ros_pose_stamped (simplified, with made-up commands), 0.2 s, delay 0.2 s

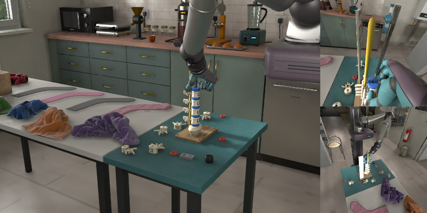R 439 -84 187, 41 -20 -89, -44 -90 0, 27, tips 16 17 107, 16 76 108, 7 43 72, -10 40 62, -22 40 56. Base. Camera -64 1127 561, 45 -83 -32, -88 -47 -1
pose: {position: {x: 0.4394, y: -0.0837, z: 0.1871}, orientation: {x: 0.947, y: -0.221, z: 0.228, w: 0.054}}
gripper: {position: 0.0271}
thumb: {thumb_x: 0.0157, thumb_y: 0.0174, thumb_z: 0.1069}
index: {index_x: 0.0161, index_y: 0.0759, index_z: 0.1076}
middle: {middle_x: 0.0066, middle_y: 0.0432, middle_z: 0.0716}
ring: {ring_x: -0.0096, ring_y: 0.0398, ring_z: 0.0617}
little: {little_x: -0.0217, little_y: 0.0405, little_z: 0.0560}
base: {forward: 0.0000, left: 0.0000, turn_left: 0.000}

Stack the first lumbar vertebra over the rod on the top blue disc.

pose: {position: {x: 0.4329, y: -0.0792, z: 0.1916}, orientation: {x: 0.950, y: -0.214, z: 0.224, w: 0.048}}
gripper: {position: 0.0273}
thumb: {thumb_x: 0.0160, thumb_y: 0.0171, thumb_z: 0.1064}
index: {index_x: 0.0160, index_y: 0.0755, index_z: 0.1078}
middle: {middle_x: 0.0066, middle_y: 0.0438, middle_z: 0.0730}
ring: {ring_x: -0.0096, ring_y: 0.0391, ring_z: 0.0651}
little: {little_x: -0.0207, little_y: 0.0395, little_z: 0.0589}
base: {forward: -0.0001, left: 0.0000, turn_left: 0.000}
